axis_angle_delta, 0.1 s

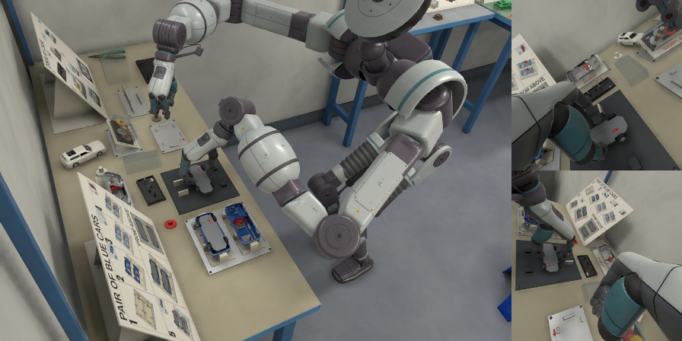R 760 -239 143, -1 0 -100, 70 71 0, 0, tips 30 55 100, 26 60 154, 8 55 93. L 725 -29 47, 0 0 -100, -100 -1 0, 38, tips 21 -29 153, 29 -87 155, 6 -87 155. Base. Camera 1028 878 998, -35 -62 -70, -90 44 5

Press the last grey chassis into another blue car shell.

right position: 0.0 0.0 0.0; thumb: 0.1 0.0 0.1; index: 0.0 -0.1 0.1; middle: 0.0 0.0 0.0
left position: 0.0 0.0 -0.3; gripper: 3.9; thumb: 0.0 0.1 0.0; index: 0.0 0.0 0.0; middle: 0.0 0.0 0.0
base: 0.0 0.0 0.0
